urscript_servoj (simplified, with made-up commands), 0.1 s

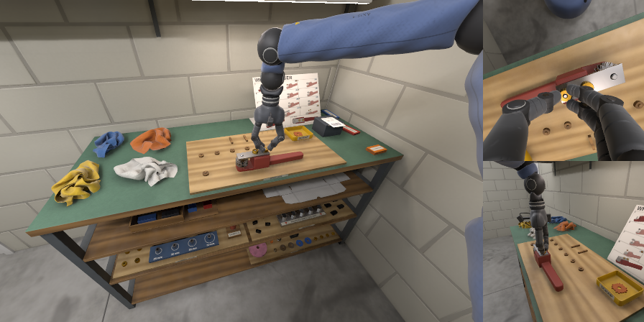R joints 121 34 -115 103 -78 23 80, 764 -193 107, 0 -1 -100, 25 97 0, 8, tips 0 -15 176, 15 14 177, -15 16 178. Torso joints 522. Camera 142 -16 512, 79 -9 -60, -12 -99 0
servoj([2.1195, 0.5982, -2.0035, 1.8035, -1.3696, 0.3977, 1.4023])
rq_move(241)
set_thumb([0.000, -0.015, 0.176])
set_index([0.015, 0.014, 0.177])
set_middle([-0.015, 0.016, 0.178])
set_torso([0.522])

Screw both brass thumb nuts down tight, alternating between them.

servoj([2.1006, 0.6061, -1.9802, 1.8015, -1.3848, 0.3887, 1.8180])
rq_move(255)
set_thumb([0.000, -0.012, 0.175])
set_index([0.015, 0.013, 0.177])
set_middle([-0.015, 0.015, 0.177])
